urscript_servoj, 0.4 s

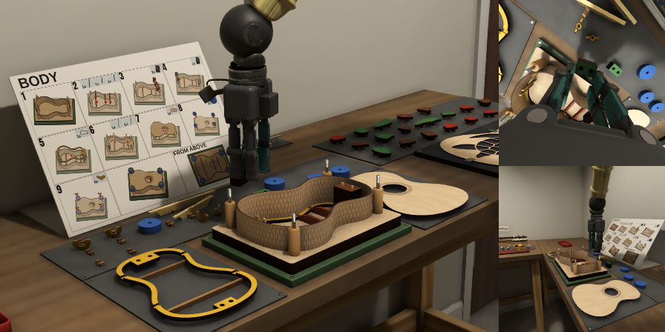R joints 132 16 29 111 -53 -41 46, 688 -101 991, 1 0 -100, 14 -99 0, 31. Torso joints 711. Base. Camera -67 938 1437, 56 -76 -33, -82 -58 -4
servoj([2.3001, 0.2869, 0.4992, 1.9347, -0.9291, -0.7084, 0.8077])
rq_move(184)
set_torso([0.711])
set_base([0.000, 0.000, 0.0000])

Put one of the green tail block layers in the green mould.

servoj([2.2998, 0.3215, 0.6105, 2.0130, -1.0244, -0.7716, 0.4619])
rq_move(255)
set_base([0.000, 0.000, -0.0003])
